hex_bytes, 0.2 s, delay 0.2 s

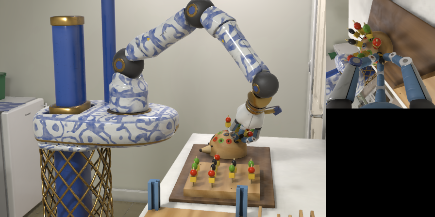R 247 410 1533, -16 76 63, -24 59 -77, 12, tips 0 -12 147, 12 8 146, -13 7 147. Base. Camera 503, 0 20 98, 100 1 0

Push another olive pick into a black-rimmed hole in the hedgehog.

800800800800800800FFF8008008008117EF807800800800800800800
